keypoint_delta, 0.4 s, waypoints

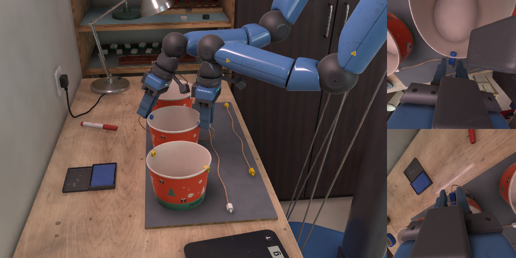R -154 552 1076, -45 89 -9, 31 24 92, 26. L 35 553 1008, -4 100 5, 32 -4 95, 26. Base. Camera 1506, 0 50 87, 100 1 0

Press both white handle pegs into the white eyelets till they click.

R524465518509505499493497496 L523464469470498503488499508 B500500500
